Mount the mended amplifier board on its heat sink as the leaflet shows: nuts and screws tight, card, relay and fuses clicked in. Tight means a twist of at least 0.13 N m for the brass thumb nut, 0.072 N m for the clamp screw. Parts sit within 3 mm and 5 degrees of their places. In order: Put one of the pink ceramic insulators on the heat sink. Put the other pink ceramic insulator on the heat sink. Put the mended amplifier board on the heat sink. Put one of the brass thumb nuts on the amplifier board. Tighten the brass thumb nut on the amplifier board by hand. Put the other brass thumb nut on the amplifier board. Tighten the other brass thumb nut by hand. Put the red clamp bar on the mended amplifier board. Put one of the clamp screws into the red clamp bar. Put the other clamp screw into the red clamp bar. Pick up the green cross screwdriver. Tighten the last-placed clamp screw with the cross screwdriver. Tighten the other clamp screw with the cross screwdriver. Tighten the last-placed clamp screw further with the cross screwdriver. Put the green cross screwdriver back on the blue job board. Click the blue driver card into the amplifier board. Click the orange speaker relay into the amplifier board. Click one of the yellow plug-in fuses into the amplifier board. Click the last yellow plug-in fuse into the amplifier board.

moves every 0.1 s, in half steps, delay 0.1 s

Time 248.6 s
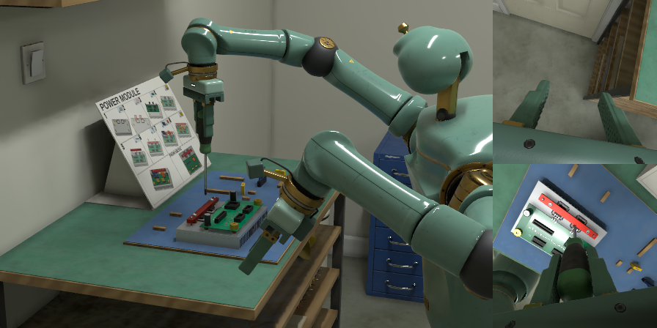C517 R478620706502600502426500567029e544577727 L503635554447584512523501597060e585611502

R511500523500396500500
R511500523500398500500
R511502523500402500500
R510502520500406500500
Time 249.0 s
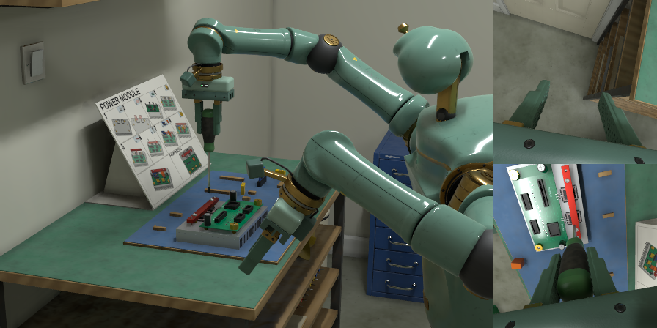C517 R480621710501600503400500508029e547577732 L503635554447584512523501597060e585611502

R509502518500420500500
R508502515500438500500
R507510511500460500500
R504516506500480500500
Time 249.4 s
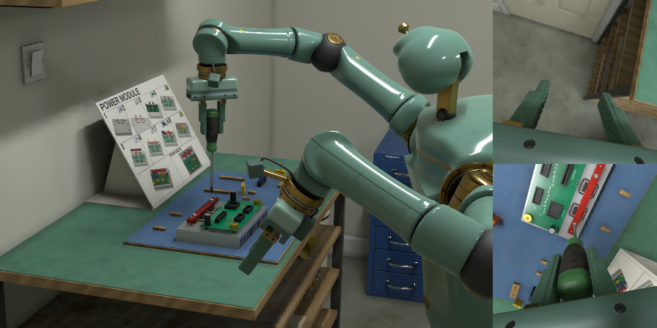C517 R481622713499600503408501462029e549577736 L503635554447584512523501597060e585611502

R502512501500492500500
hold
hold
hold
R499504502502500501504
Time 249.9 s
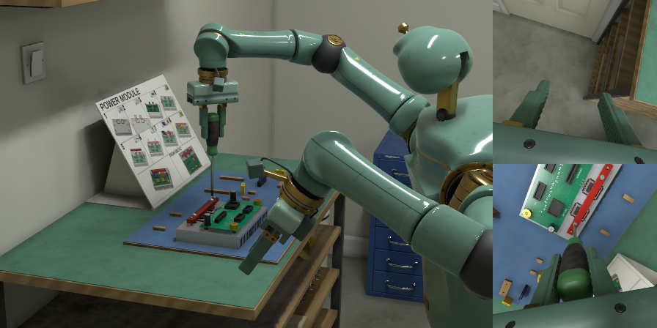C517 R481624713499600503409501458029e549578737 L503635554447584512523501597060e585611502

R499508502
R500512500
R502510501500506500500
R502506501500534500500
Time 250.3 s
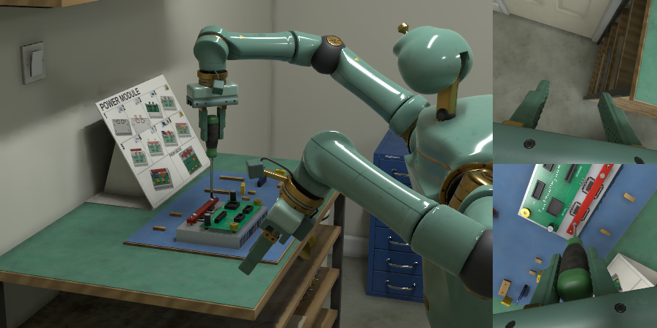C517 R481626713499600504409501459030e549579737 L503635554447584512523501597060e585611502

R500500500502566501500
R498500499502584501500
R498500499500588500500
R500500500500586500500
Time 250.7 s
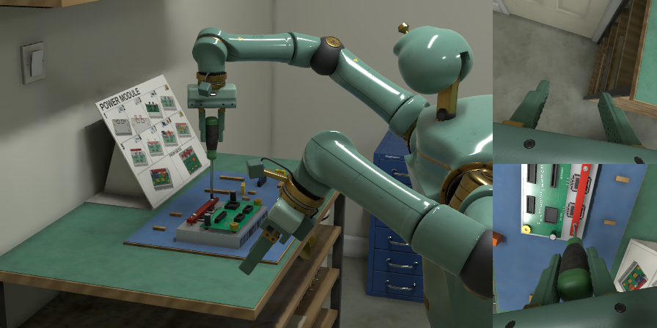C517 R480626713501600504400501506030e547579736 L503635554447584512523501597060e585611502

R500500500500580500500
R500500500500552500500
R502500501
hold
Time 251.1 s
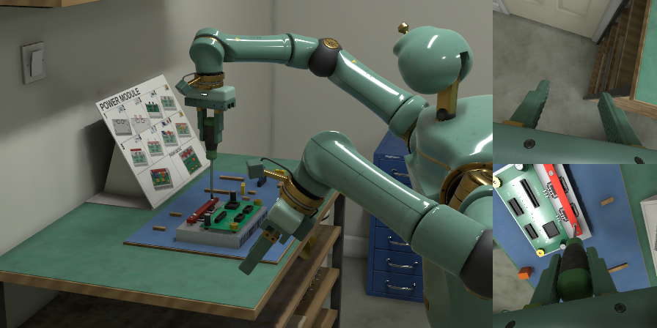C517 R480626713502600504414500551030e547580736 L503635554447584512523501597060e585611502

hold
R501500503500528500500
R501502503500554500500
R501502503500566500500
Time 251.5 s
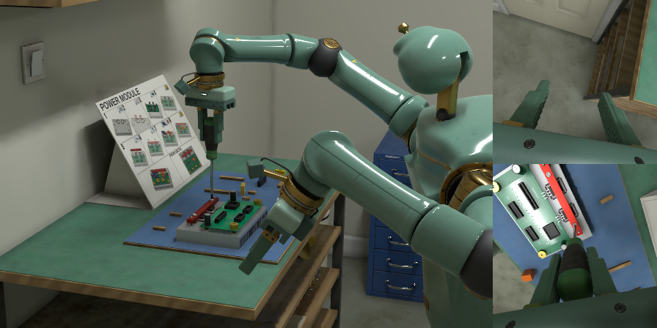C517 R480626713502600503421500562030e547580736 L503635554447584512523501597060e585611502

R501502503500568500500
R501502503498568499500
R501502503500564500500e499498497
R499502502501542498500
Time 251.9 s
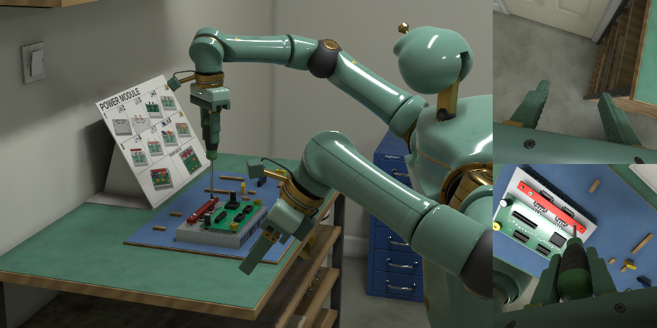C517 R480626714503600502458500591030e547580736 L503635554447584512523501597060e585611502

R500502500
hold
hold
R502500501500490500490 L503496516501492496488
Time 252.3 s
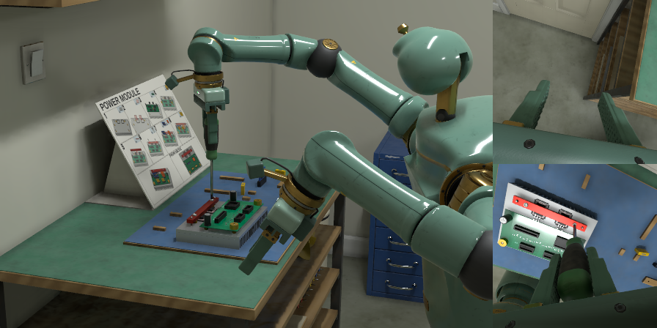C517 R480626714503600502469499595029e546580735 L503635554447584512523501597060e585611502

R502496501500478500500 L506494534504482493500
R501482503500480500500 L509490556508470490500e447470518
R502464501e503490492 L513488574513460485500e431456530
R505450497498500499500e503478480 L515484587515452482500e418448544
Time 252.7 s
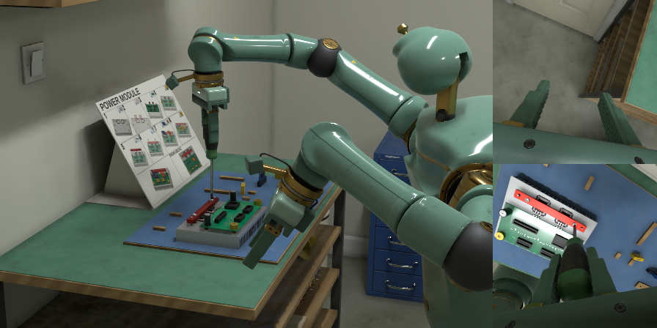C517 R480624714503600502459499591029e547578735 L504633563450586507507496600060e574605506

R507448492494502498500e505478479 L517484594515450480500e411448559
R513450479487504500500 L516484596515448480500
R524460466481508500500 L517484599517446480500
R534474456475512500500 L519484599517448480500
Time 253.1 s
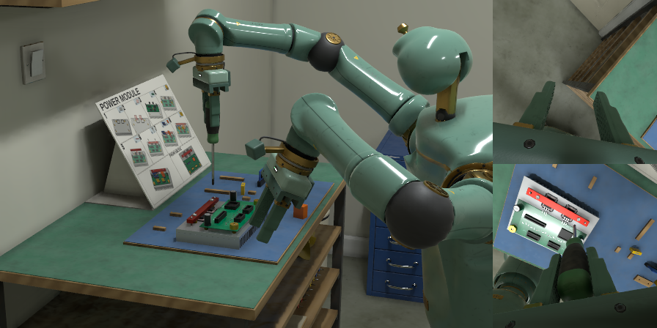C517 R483613710503600494462507592029e549575733 L508630585463593499463486592048e555594520

R539486448470514501500 L517484599515448480500
R539494446469514498500 L516484598515448480500
R540496444467514497500 L517482599517448480500
R541500442467514497500 L519482601517446480500
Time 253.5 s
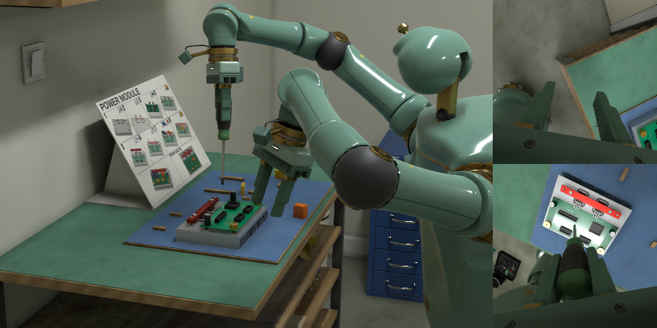C517 R491612698502596472472527592029e553578743 L511626606478597498429485569048e541589539

R541504442467512497500 L519484601515446480500
R541510442466512495500 L517482601515448480500
R539512441466512495500 L516482598517450480500
R539516439466512493500 L515484594516450482500
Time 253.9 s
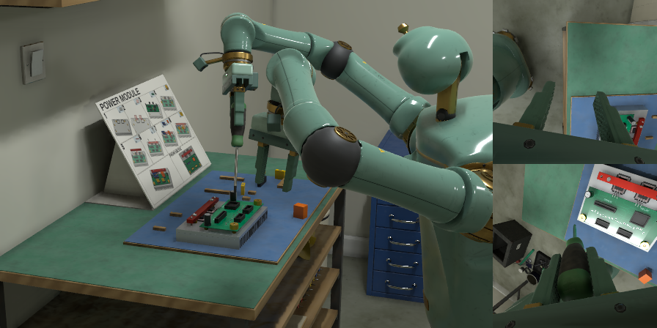C517 R498613687501588453480546586029e556587752 L514623626491600502408491538048e532589559

R540520437466512493500e516542535 L516484585514454484500
R541524434466512493500 L511488567511466487500
R541526434466512493500 L507492547509476492500
R539530433465510490500 L503494522
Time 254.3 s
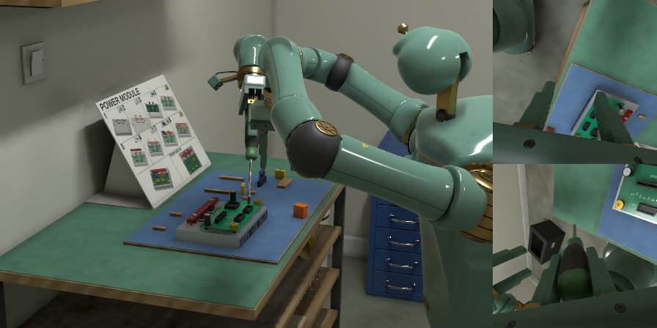C517 R507619672500573432491568573029e558596758 L517620643500600509400500507048e529591571

R538534431465510490500
R538536431467508491500 L500498500502500501500
R537536432469508492500 L503500499
R531530445475506494500
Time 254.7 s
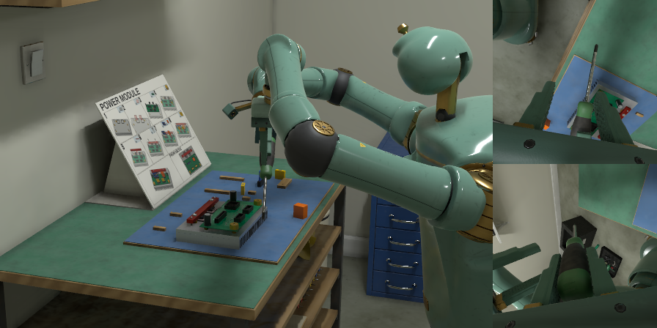C517 R514625659499557418499582557029e559606761 L517620644500599510400500506048e529591571

R522520461482504496500
R513510481491502497500
R506504494
hold
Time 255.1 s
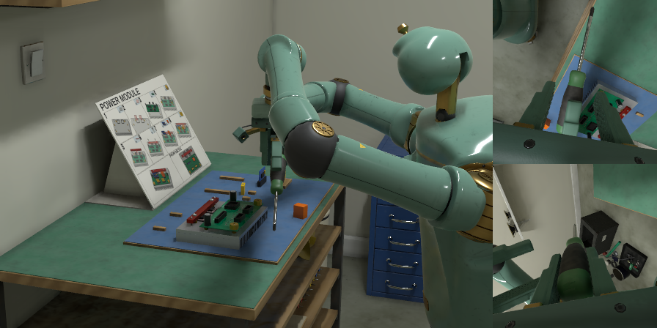C517 R518629652499548412503588548029e558609761 L517620644500599511400500506048e529591571

hold
hold
L499510502
L499524504
L498538506
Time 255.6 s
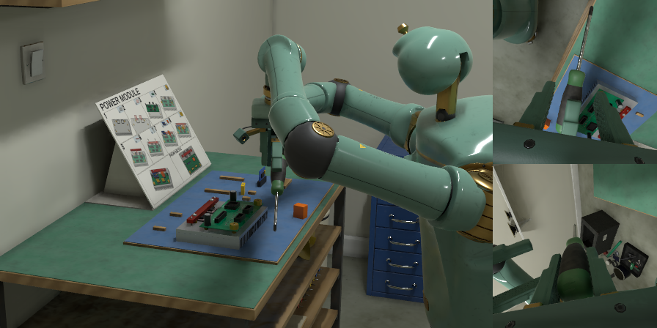C517 R518629652499548412503588548029e558609761 L517622644500599511400500506048e528593571

L498544506
L498542506
L501536504502502501500
L501530504
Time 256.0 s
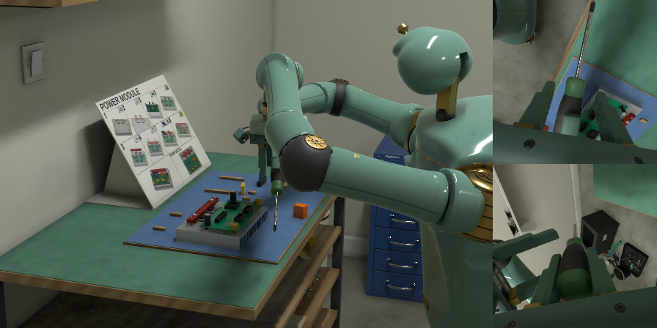C517 R518629652499548412503588548029e558609761 L516632645500599511400499506048e526599571

L501526503500500500500
L502516501
hold
hold
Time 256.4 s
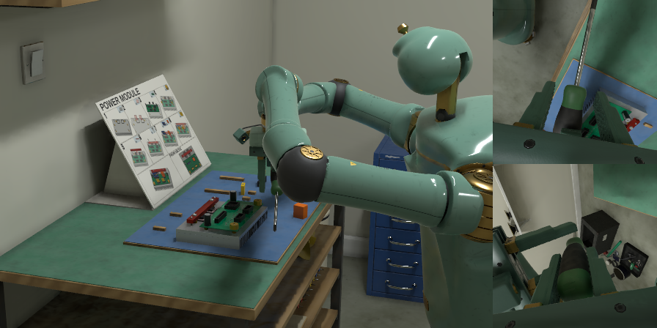C517 R518629652499548412503588548029e558609761 L516635646500599511400500506048e526602571

L502498501500500500467
hold
hold
hold
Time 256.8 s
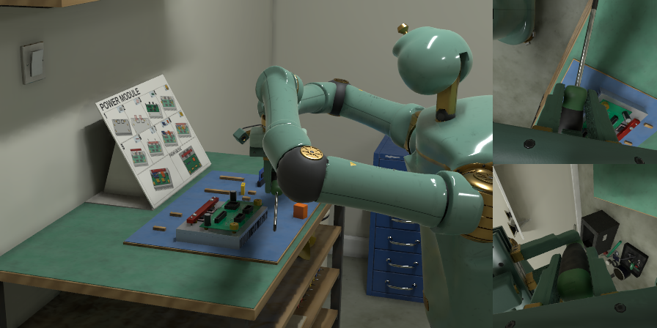C517 R518629652499548412503588548029e558609761 L517635646500599511400500506026e526602571

hold
hold
R501498498500500500525
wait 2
R502500501
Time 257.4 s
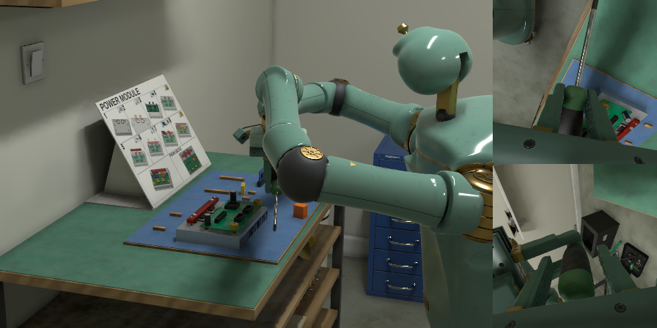C517 R518629652499548412503588548054e558609761 L517635646500599511400500506026e526602571

R503496509
R502486524
R502474545
R502464564e545494530
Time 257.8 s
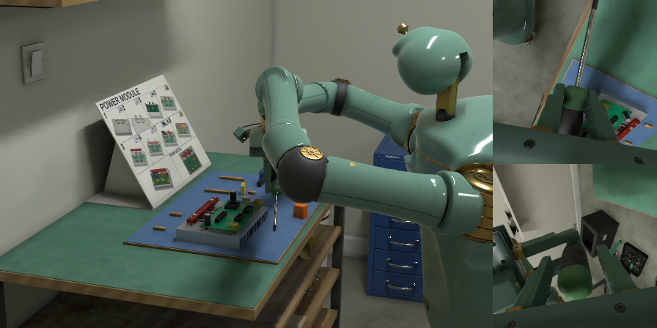C517 R518627656499548412503588548054e561609764 L517635646500599511400500506026e526602571

R500468580505502504506e553488530
R494480593516504510500
R486498603529506514500 L501488498
R479514611542508520500 L500472500500502500500
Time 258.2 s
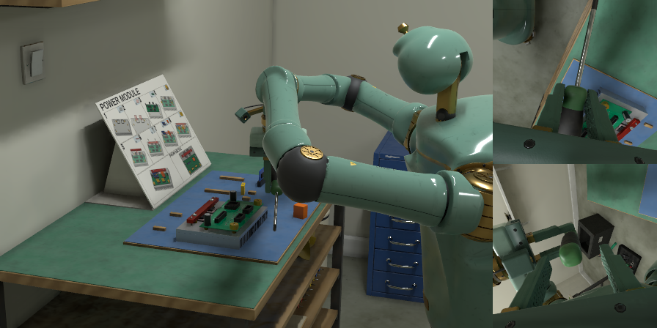C517 R517622674494554416500584554060e572607770 L517635646500599511400500506026e526601571

R474524616547510522500 L500470506497518503500
R473526618549510523500 L503484516494540506500
R472526619551510524500 L501502523492558510500
R472522619551510525500 L500512525492564512500
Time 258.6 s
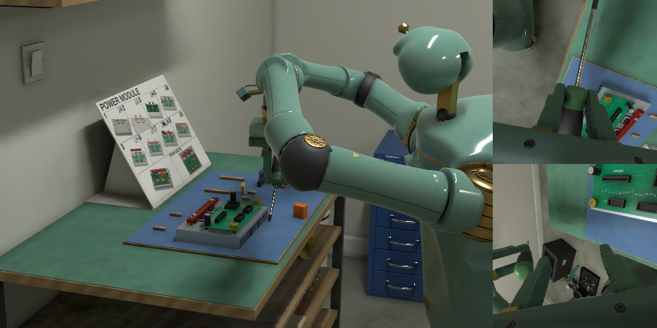C517 R511627698478576438493562578060e580606773 L516631648500600508403497526026e527595575

R472522621551512525500 L500516525492566512500
R472520621551512525500 L500518525492568512500
R472518619551512524500 L499520527492568512500
R474516614549510523500 L499518527492566512500
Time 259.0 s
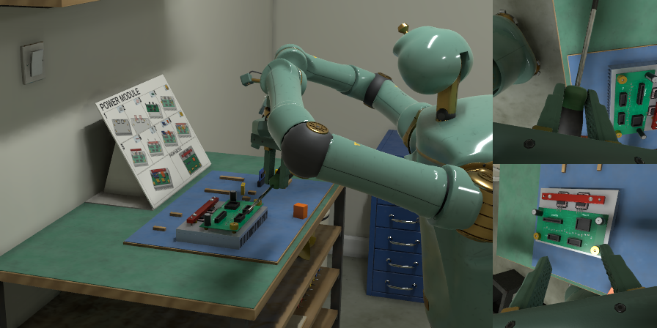C517 R504632726457587474491525597060e587608775 L516636654493600503433493574026e528593582

R478514598542510520500 L499516527492566512500
R484510573531508515500 L499518527492566512500
R492504544520504509500 L501518528494568513500
R496500518 L499518527496566511500
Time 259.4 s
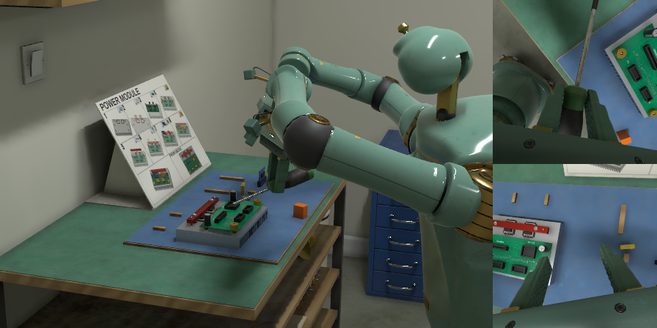C517 R501634742448585495495503600060e591610776 L516639660487599501471495595026e529591587

L501518530497566509500
L501518530497568509500
L501518530499568508500
L502518530499568508500
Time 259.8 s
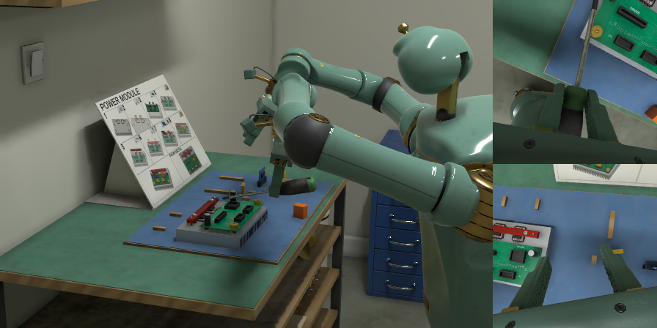C517 R500634743447585497495501600060e591610776 L515644667482598508527497596026e529593590

L502518530500568506500
L502518532500568506500
L502518530503568505500e494524506
L504518531503568503500e492532504
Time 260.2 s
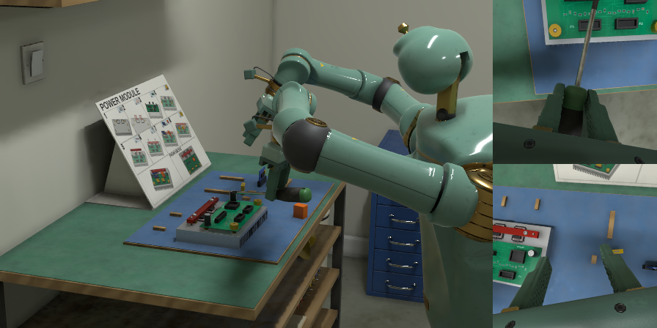C517 R500634743447585497495501600060e591610776 L515648673484597515566499575026e528596592

L504518531503568503500e494530504
L504518531503568503500e497522508
L505518529504568501500
L505518529504568501500
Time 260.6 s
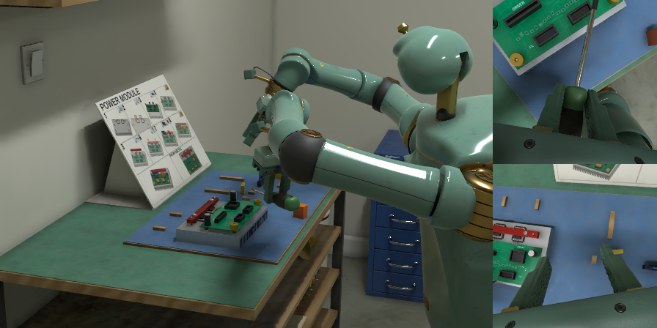C517 R500634743447585497495501600060e591610776 L516652679493597524594499534026e527602595

L505518529504568501500
L506520527506568502500
L505530523504558501500
L503548516503542503500
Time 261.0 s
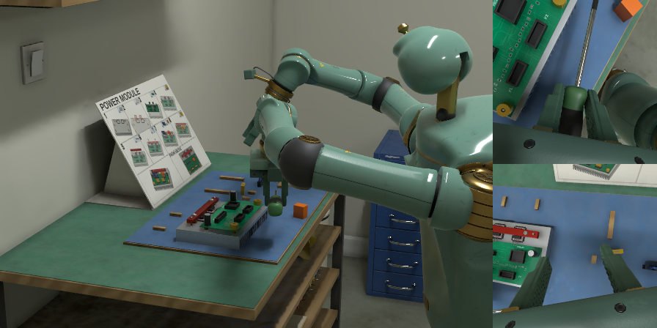C517 R500634743447585497495501600060e591610776 L517658686506596527598499480026e528606600

L503556509501524503500
L503550505502510501500
L502534501
hold
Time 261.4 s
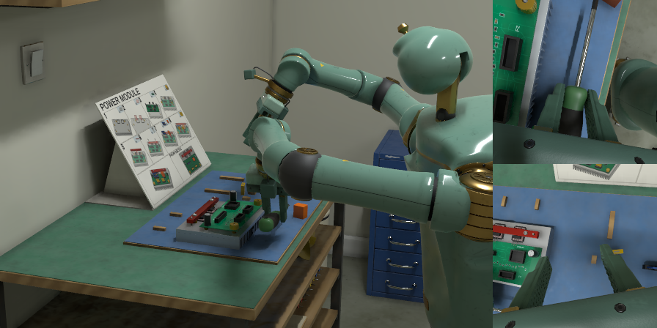C517 R500634743447585497495501600060e591610776 L518668687509596527595500469026e528613601

hold
hold
L500498500
L500500500
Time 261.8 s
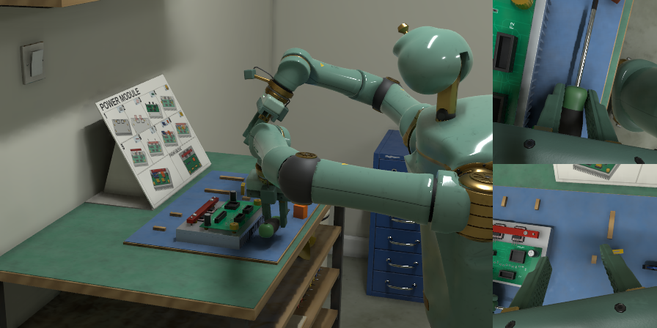C517 R500634743447585497495501600060e591610776 L517669687509596527595500469026e528613601

L499512497498500499500
L497522495
L499524496498500499500
L501518498
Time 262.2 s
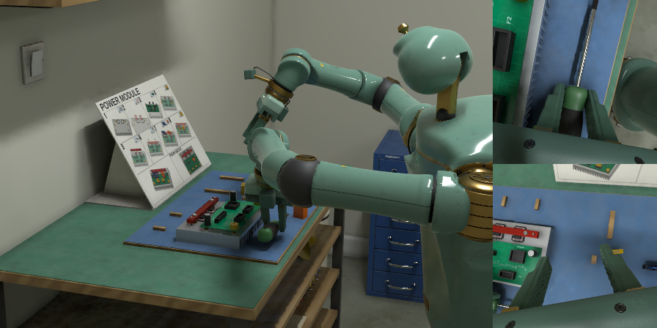C517 R500634743447585497495501600060e591610776 L517674687509596526595499469026e528615602

L503510499
hold
hold
L500498500
